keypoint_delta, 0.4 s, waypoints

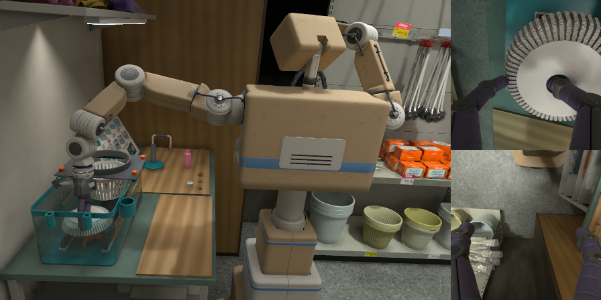R 380 238 1404, 0 100 0, -100 0 -5, 126, tips 0 -74 146, 0 74 147. L -389 601 843, 3 98 -19, -19 19 96, 45, tips 0 32 146, 0 -30 146. Base. Camera 711, 3 37 93, 100 -7 0

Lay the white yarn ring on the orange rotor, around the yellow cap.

R500500500500500500500500500 L499503500502498487497504516t500484495i500524492 B500500500
